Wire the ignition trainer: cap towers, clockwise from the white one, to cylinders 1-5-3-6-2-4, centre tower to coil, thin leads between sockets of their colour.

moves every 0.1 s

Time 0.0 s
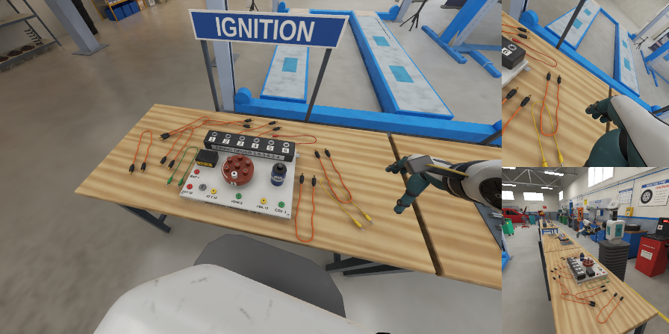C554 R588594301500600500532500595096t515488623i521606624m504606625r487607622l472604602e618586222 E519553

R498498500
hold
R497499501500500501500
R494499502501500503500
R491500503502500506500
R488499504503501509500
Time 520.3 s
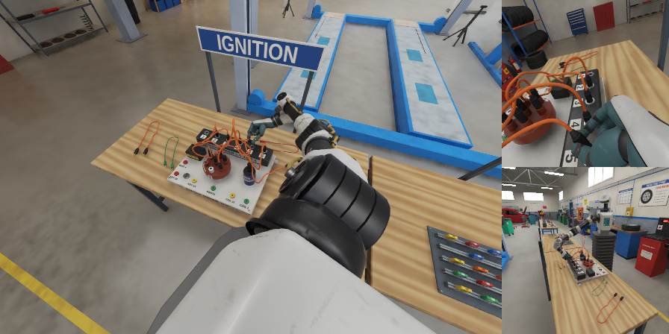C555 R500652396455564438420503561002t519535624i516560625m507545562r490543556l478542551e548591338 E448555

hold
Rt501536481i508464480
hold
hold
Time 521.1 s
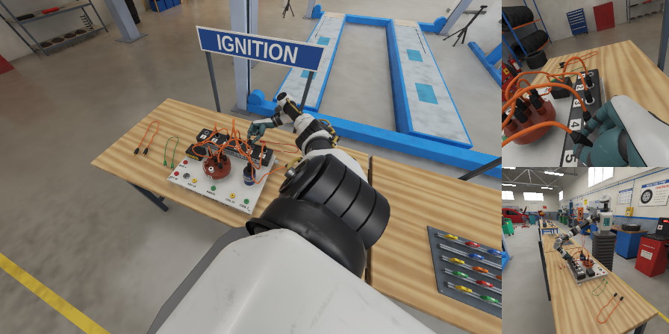C555 R500652396455564438420503561002t517536624i516560625m507545562r490543556l478542551e548591338 E448555

Rt503535482i508463479
R500496497
R499490497
R499484498502498500500
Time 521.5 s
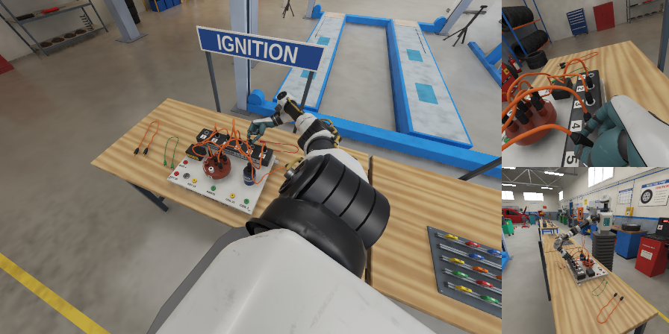C555 R500649396455564438420502560002t514536624i516560625m507545562r490543556l478542551e549591338 E448555

R499477497506492500500
R498472496510485500500
R497464496514480500500
R496458495517476501500
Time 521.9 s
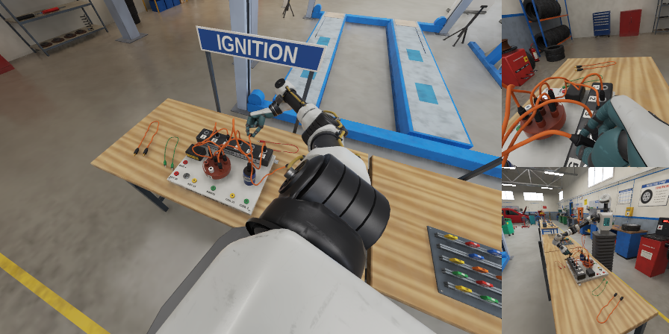C555 R499638395469574441408494539002t511536623i516560625m507545562r490543556l478542551e552586339 E448555

R496454493518473501500
R495455490519473500500t510535482
R494460484518474500500
R493466479517476501500t513535482
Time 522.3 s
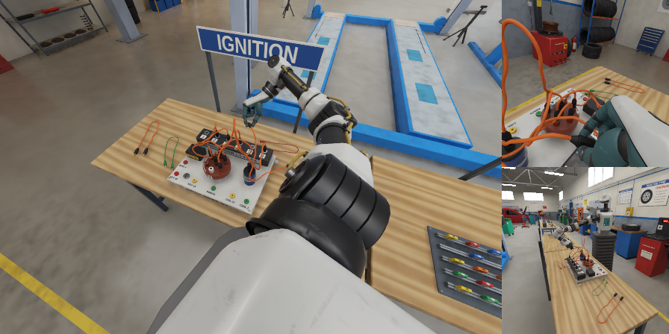C555 R498621391490589455401488498001t509536623i516560625m507545562r490543556l478542551e555579341 E448555

R495471482514480501500
R497476488510485500500
R498486494505492500500
hold
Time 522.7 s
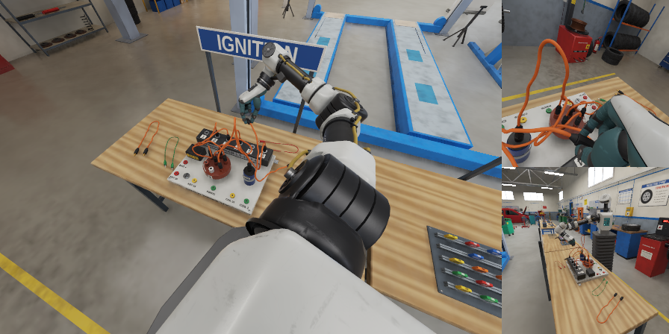C555 R497614388497594466403489479002t514536624i516560625m507545562r490543556l478542551e559573342 E448555

hold
hold
hold
hold
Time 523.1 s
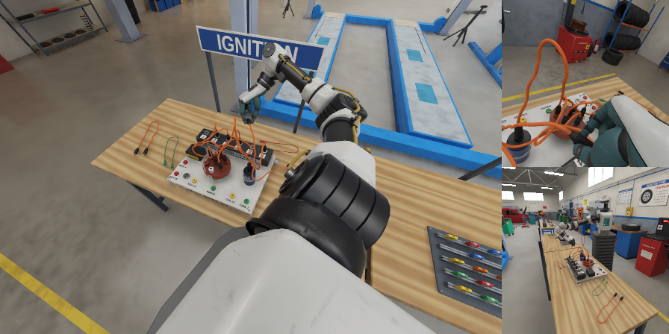C555 R497614388496594466403489479002t517535624i516560625m507545562r490543556l478542551e558573342 E448555

hold
hold
hold
B496500492
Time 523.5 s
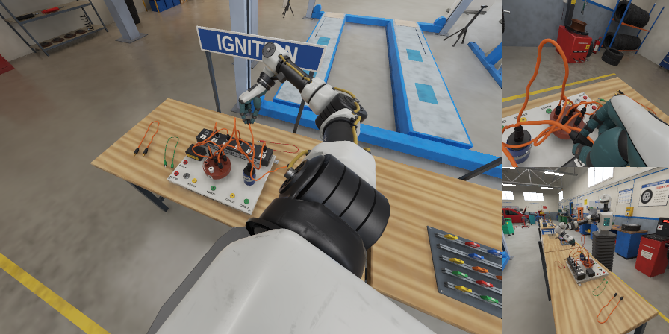C555 R497614388496594466403489479002t518535624i516560625m507545562r490543556l478542551e558574342 E448555

B489500476
B481500459
B474501446
Rt503536481 B471501440
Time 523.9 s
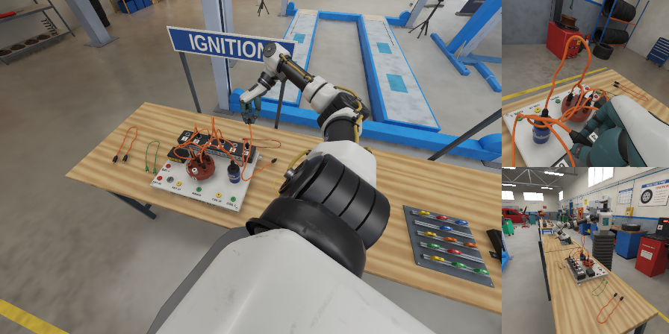C555 R498614387497594465403489479002t518535624i516560625m507545562r490543556l478542551e556572343 E448555

B472501442
B478501453
B486501468
B495500486
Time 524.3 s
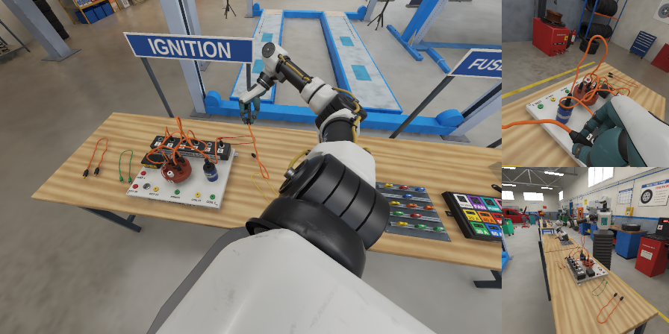C555 R496613388496594466403488479002t518535624i516560625m507545562r490543556l478542551e555574344 E448555

Rt502536481
hold
hold
hold
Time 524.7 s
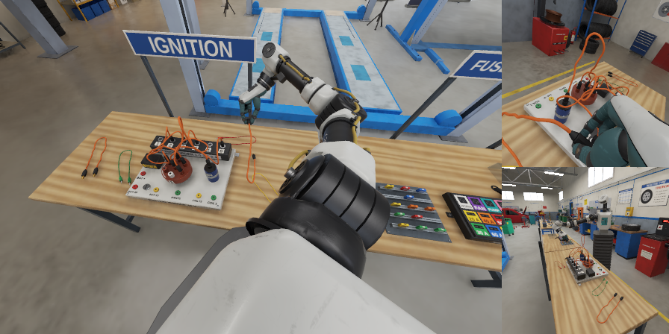C555 R497614387496594465403489479002t517535624i516560625m507545562r490543556l478542551e559574341 E448555

hold
Rt502535481
hold
R499499499
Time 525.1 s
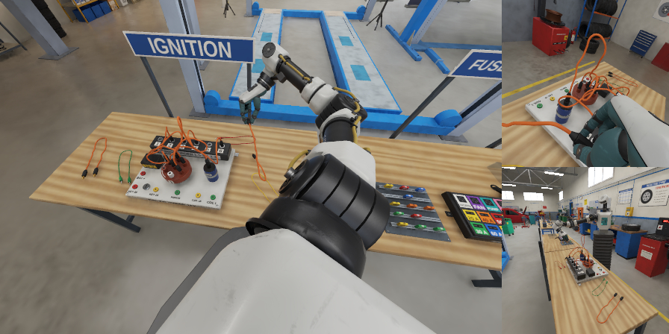C555 R497614388496594466403489479002t516535624i516560625m507545562r490543556l478542551e558573342 E448555

hold
hold
R500502497501498500500
R499507494502496501500
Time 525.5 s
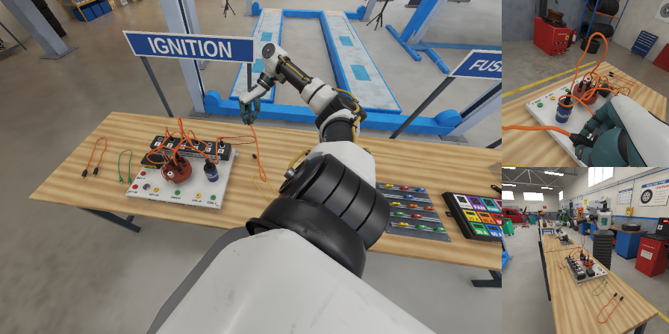C555 R497615387497594466403489477002t513535623i516560625m507545562r490543556l478542551e558574342 E448555

R498515492503494501500
R498521490504491502500
R498529487506488503500
R498539484508484503500t509535482
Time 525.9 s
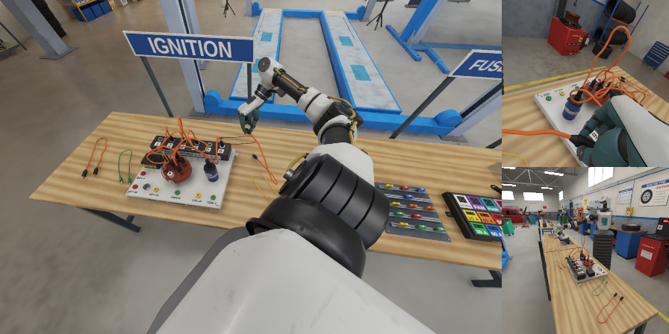C555 R496624384498596472407487465002t511536623i516560625m507545562r490543556l478542551e558578340 E448555

R498547482509481504500
R497552480510479504500
R497554479511479504500
R497555479511479504500t511535482
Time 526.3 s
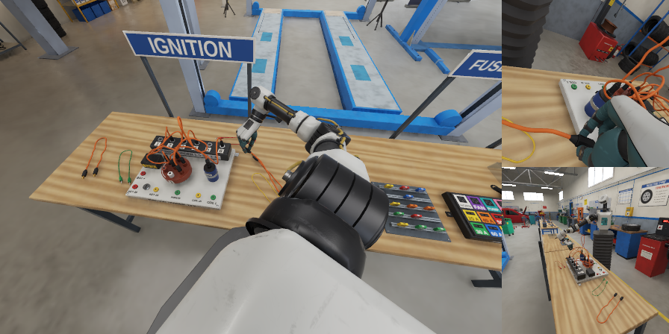C555 R495650376498599487425490435002t511536623i516560625m507545562r490543556l478542551e555591335 E448555

R498552480511479504500
R498550481510479504500
R498544483509482504500
R498534486507486503500
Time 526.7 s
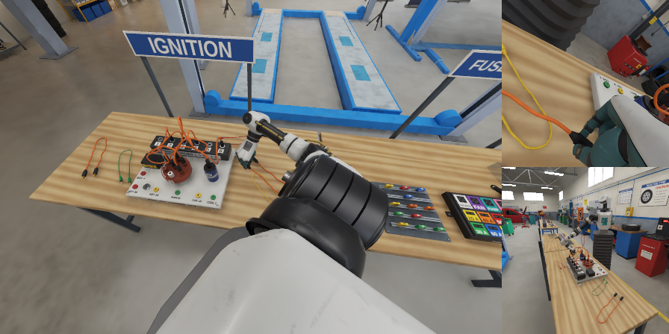C555 R495671369493600500447496416003t517535624i516560625m507545562r490543556l478542551e549605328 E448555

R499525490506490502500
R500519494504492501500
R500514496503495501500t503536482i508464480
R499510498
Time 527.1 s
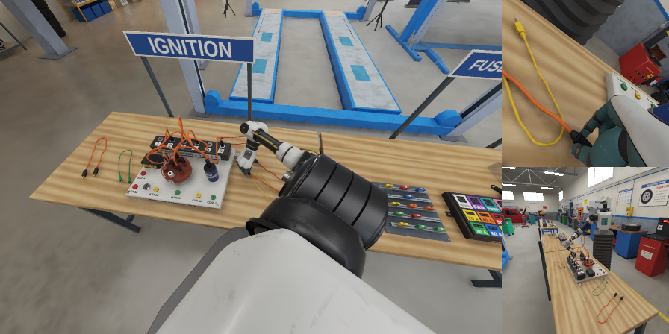C555 R494679367491600504455500410002t519535624i516560625m507545562r490543556l478542551e546610324 E448555

R500506499503499504500
R502501499505499509500
R503499498507500513500
R503499497507500515500
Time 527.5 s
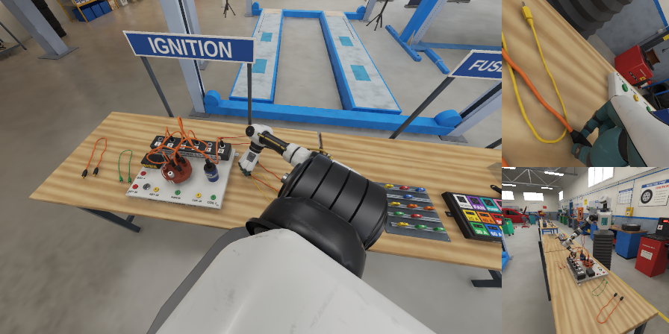C555 R495680368477597512456500410003t518535624i516559625m507545562r490543556l478542551e552608323 E448555

R502499497507500515500t501536481
R502500498507500515500
R502500498507500515500
R501500498507500515500
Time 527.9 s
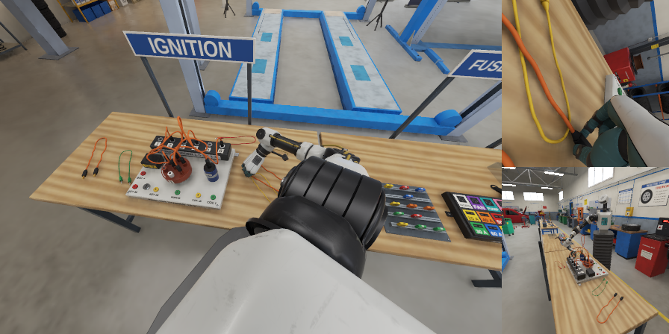C555 R495680367457588521456500410003t516535624i516560625m507545562r490543556l478542551e563602322 E448555

R501501498508500515500
R501501498508500514500
R501501499507500514500
R501502499507500515500
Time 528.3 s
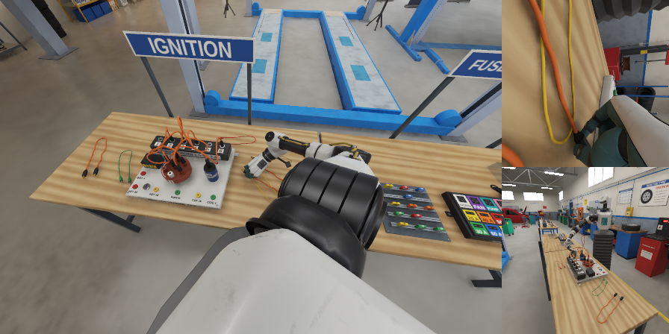C555 R495680367440574530456500410002t516535624i516560625m507545562r490543556l478542551e568598321 E448555

R501501499505500511500
R500500499503500505500
hold
hold
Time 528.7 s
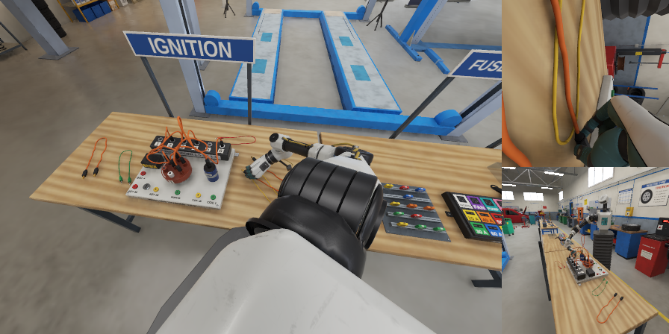C555 R495681367435569533456500410002t515535624i516560625m507545562r490543556l478542551e569598321 E448555

hold
hold
R499492500500500501500t504534483
R499484500t504532485i507466482
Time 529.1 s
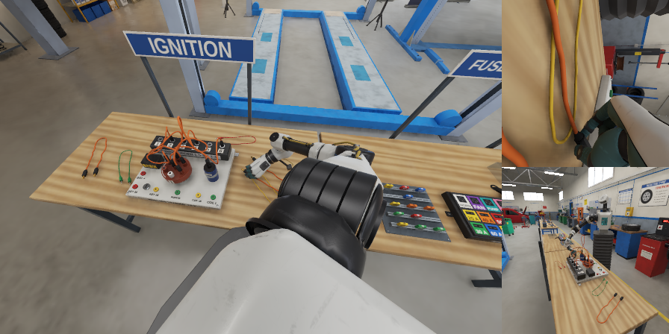C555 R495680367435568532456500410002t514535624i516560625m507545562r490543556l478542551e570597321 E448555

R499477500499498499500t504530486i506468483
R497470501497496497500t504529487i506469484
R493459505495495493500t505528488i506470485
R489450509493495489500
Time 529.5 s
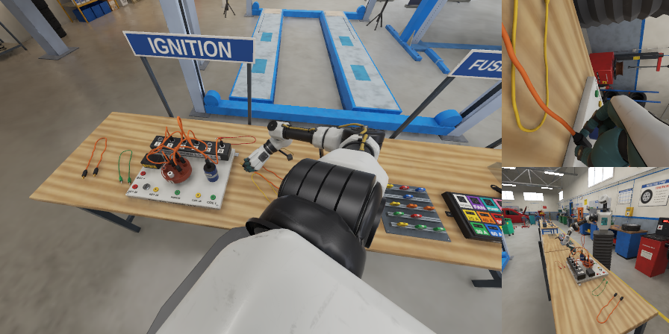C555 R494665368438575525461498408003t514535624i516560625m507545562r490543556l478542551e572585327 E448555

R485444512492497487500t505527488i505471486
R482441512492500487500
R477441507491504488500i506472487
R473442503489508490500t505527489i505472487
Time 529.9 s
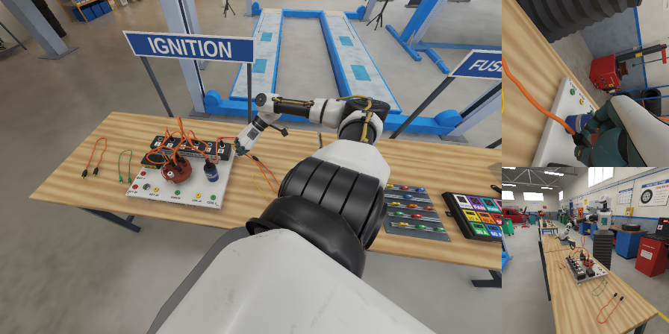C555 R486641372454587516458494409003t514535624i516560625m507545562r490543556l478542551e570571336 E448555

R473443503489510492500
R476443507490512493500
R480443511491514494500
R484443514492515496500
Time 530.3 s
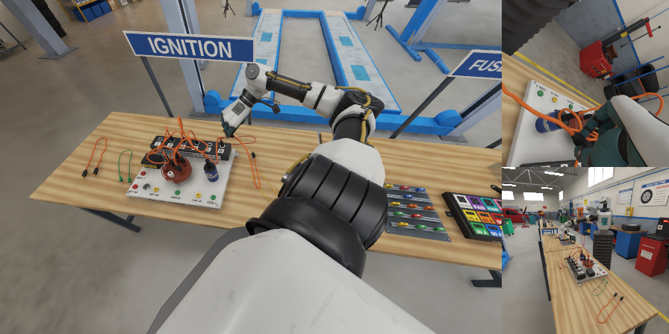C555 R478620375464593510444487418003t514534624i516559625m507545562r490543556l478542551e565569340 E448555

R488442517493516497500
R492442519493517497500
R495442519493518499500
R496443518491518500500
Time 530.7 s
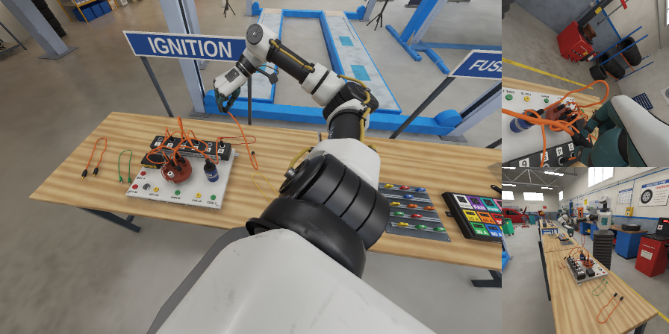C555 R475593384470595508423481439003t514534624i516559625m507545562r490543556l478542551e561566342 E448555

R494444516487518502500t506528488i504474487
R490450512485517505500
R490459509485513506500
R493469507487509505500
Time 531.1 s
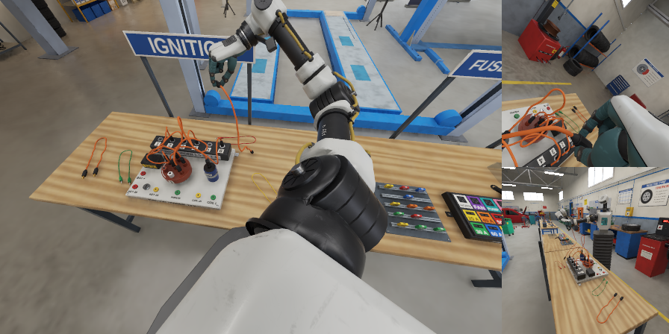C555 R472575388466594497414467460003t513534624i518559625m507545562r490543556l478542551e553568346 E448555

R496483503493505503500t507528489i503474488
hold
R500498498500500500500t508528488
hold
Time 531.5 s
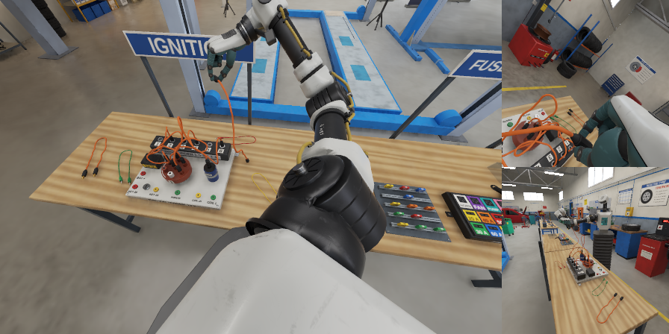C555 R471571389463593492414463466003t514534624i517559625m507545562r490543556l478542551e551569347 E448555

hold
hold
hold
R500499499
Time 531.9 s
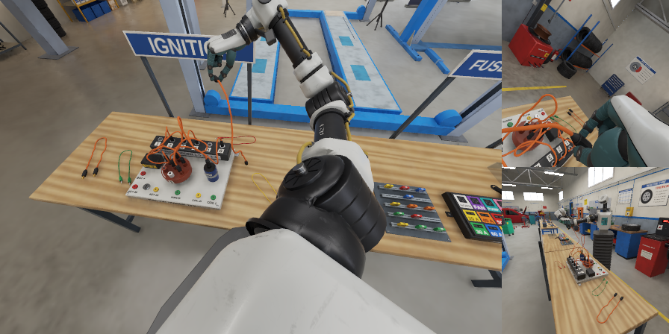C555 R471571389463593492414463466003t515534624i517559625m507545562r490543556l478542551e551569347 E448555

hold
Rt508528488
hold
hold
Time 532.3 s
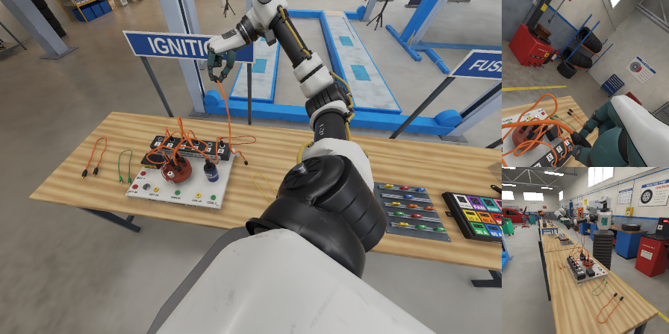C555 R471571390463593492414463466004t517533624i517559625m507545562r490543556l478542551e551569347 E448555

B502501500
Rt504529487i504475488 B509506500
B520512500
B529517499
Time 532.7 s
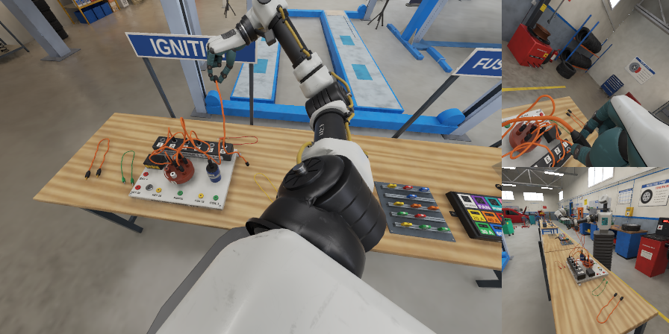C555 R470571390463592492414462466003t520534624i516559625m507545562r490543556l478542551e549569347 E448555

Rt501528488 B531518499
B526515500
B515509501
hold
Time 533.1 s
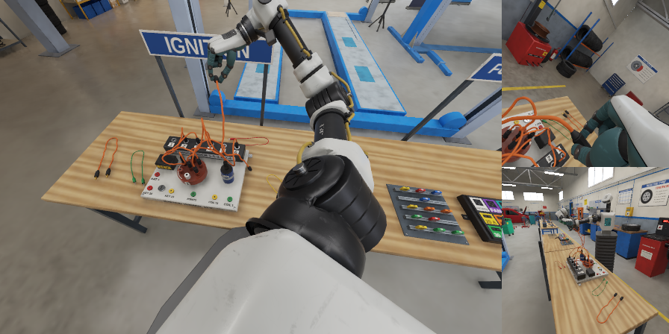C555 R472572389464593492413463466003t519534624i516559625m507545562r490543556l478542551e555569346 E448555

hold
hold
Rt500528488
hold
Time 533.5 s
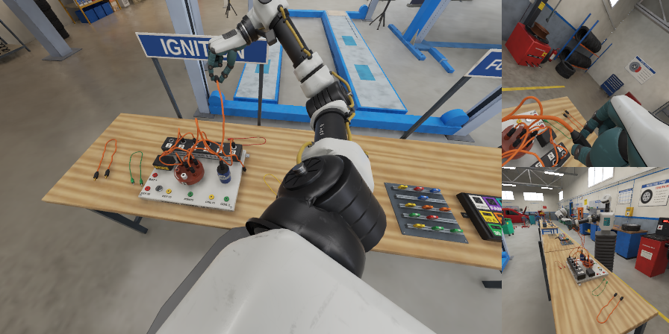C555 R470571390463592492414462466003t518534624i516559625m507545562r490543556l478542551e549569347 E448555

R491499499
hold
hold
hold
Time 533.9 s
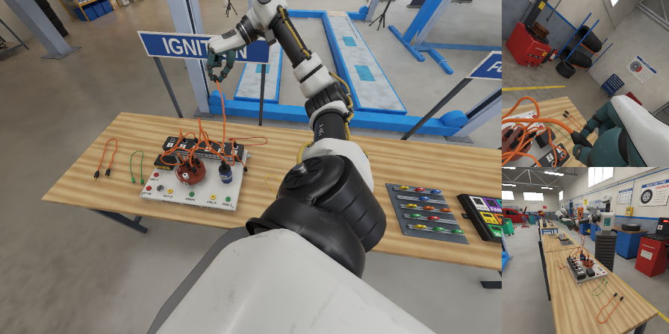C555 R471571390463593492413463466003t516534624i516560625m507545562r490543556l478542551e551569347 E448555

hold
R500499498
R499504498e500505500
R498510498e500512500
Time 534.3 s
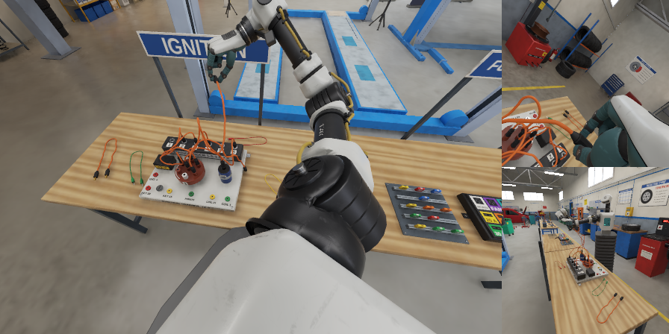C555 R471571390463593492414463466003t516534624i516560625m507545562r490543556l478542551e551569347 E448555

R499518498e500519500
R500522499e501522500
R500526499e503522500
R500523499e502520500
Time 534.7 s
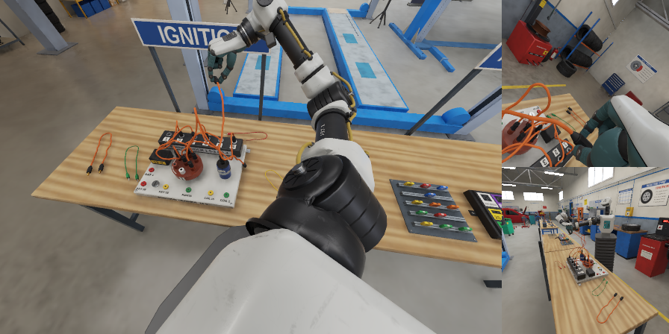C555 R471574389463593492413463466003t516534624i516560625m507545562r490543556l478542551e552568346 E448555

R500518498e501519501
R500517498e501519501
R499519498e501520501
R500519498e501519501
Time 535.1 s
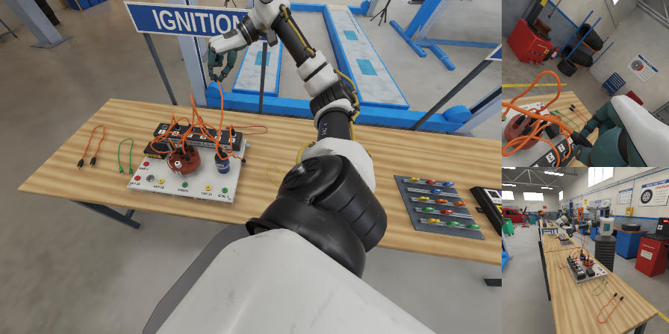C556 R473573388463593492413463466003t516534624i516560625m507545562r490543556l478542551e555566345 E448555

R500520498e502519501
R500521498e502519501
R500521499e502519501
R500519499e503517501
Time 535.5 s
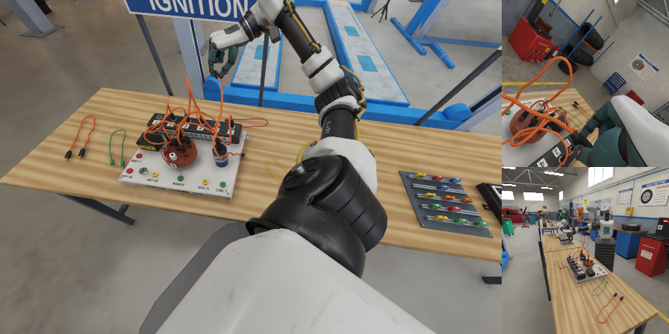C557 R475572386463593492413463466003t516534624i516560625m507545562r490543556l478542551e559564344 E448555

R500518498e503516501
R500515498e503515501
R500508498e501511501
R501501498e501504500
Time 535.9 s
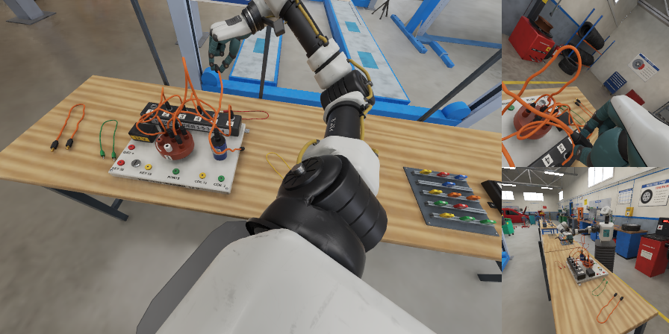C558 R477570385463593492413463467003t516534624i516560625m507545562r490543556l478542551e562562342 E448555

hold
hold
hold
hold
hold
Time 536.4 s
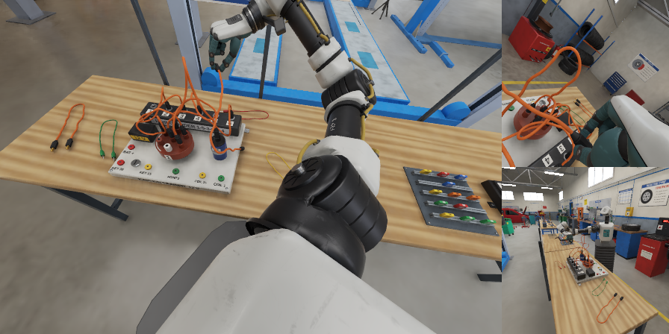C558 R478569385463593492413463467003t516534624i516560625m507545562r490543556l478542551e563561342 E448555

R497508502494503498500
R494517505487507495500
R491526508480511493500
R490531510476513491500
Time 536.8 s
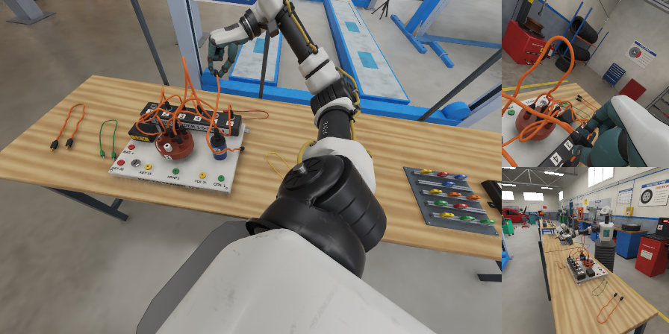C558 R476576387467592479409463481003t515534624i516560625m507545562r490543556l478542551e556569344 E448555

R490535512473514490500
R489537512472515490500
R489537511472516490500
R491537511472515490500
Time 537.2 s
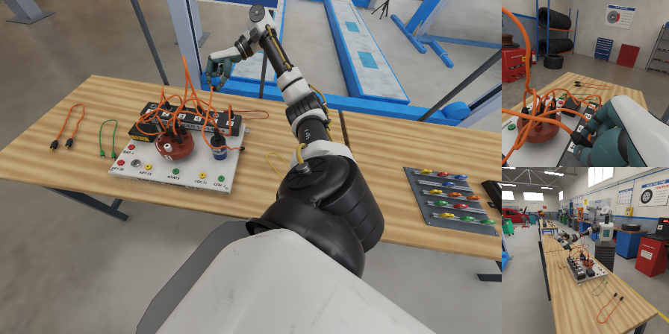C558 R472590390472584453404474511003t515534624i516560625m507545562r490543556l478542551e542579344 E448555

R494535508475514491500
R495532504478512492500
R498527502484509494500
R500521500490506496500
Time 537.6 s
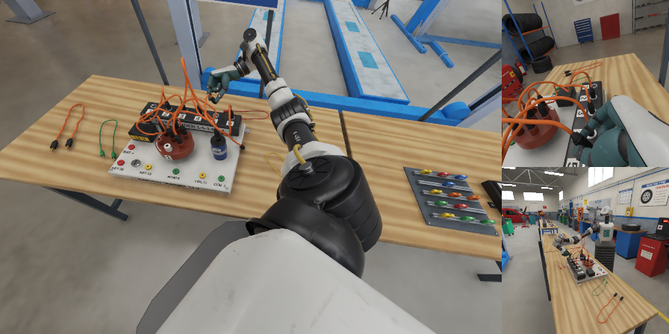C558 R469604393470565430406495535003t515534624i516560625m507545562r490543556l478542551e532583344 E448555

R501517498495503497500
R501514497
R500507498
hold
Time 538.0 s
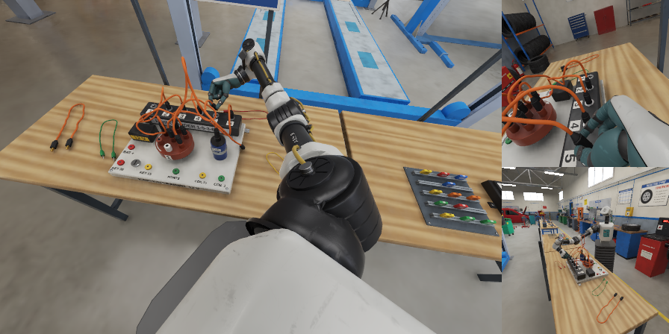C558 R469612393470561427408501539003t514534624i516560625m507545562r490543556l478542551e530584344 E448555

R500498498
hold
hold
hold
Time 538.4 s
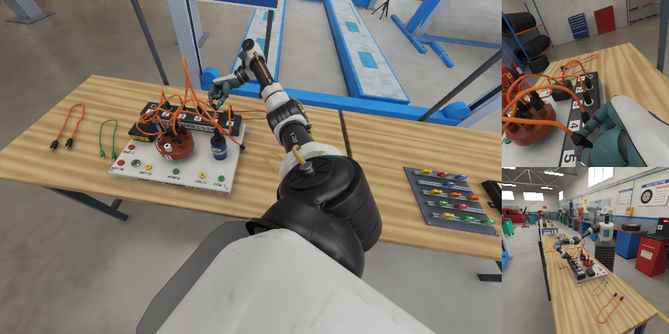C558 R469612394470562427408501539003t514534624i516560625m507545562r490543556l478542551e530584344 E448555

hold
R501497497
hold
hold
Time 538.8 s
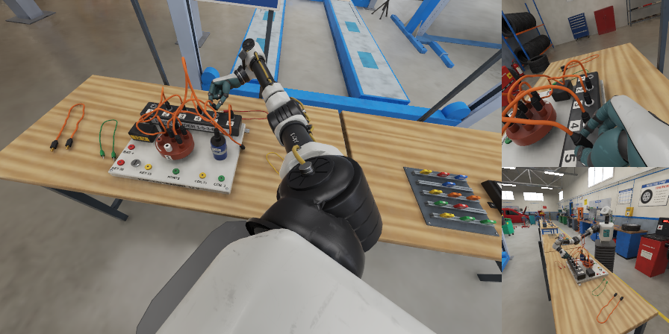C558 R469611393470562427408500538003t514534624i516560625m507545562r490543556l478542551e531584344 E448555

hold
hold
hold
R499500494498501501500t507528488
R498501491495501502500
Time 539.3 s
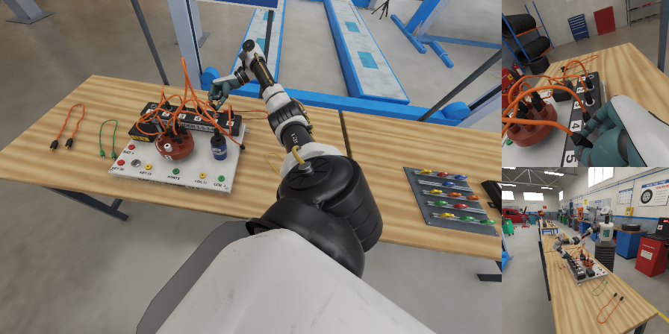C558 R469612392469560426408501539003t514534624i516560625m507545562r490543556l478542551e531585343 E448555

R498502490494500502500
R499501491494500502500
R499500493
R500499496
